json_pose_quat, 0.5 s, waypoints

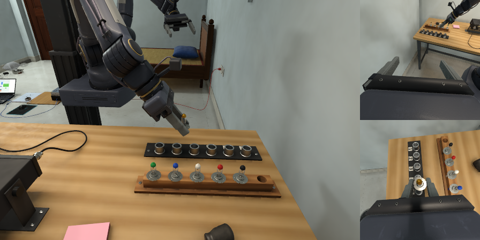R 412 -585 99, 63 0 -78, 0 -100 0, 33. L 397 15 259, 34 -82 -45, -94 -34 -9, 110. Camera 403 -1040 380, 0 87 -50, 100 2 3
{"right": {"position": [0.412, -0.585, 0.099], "rotation": [0.002, 0.943, 0.000, 0.332], "gripper": 0.033}, "left": {"position": [0.397, 0.015, 0.259], "rotation": [0.267, 0.685, -0.508, 0.448], "gripper": 0.110}}

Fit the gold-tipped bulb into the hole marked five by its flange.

{"right": {"position": [0.395, -0.575, 0.054], "rotation": [-0.001, 0.944, 0.001, 0.331], "gripper": 0.019}, "left": {"position": [0.397, 0.014, 0.259], "rotation": [0.267, 0.685, -0.508, 0.449]}}
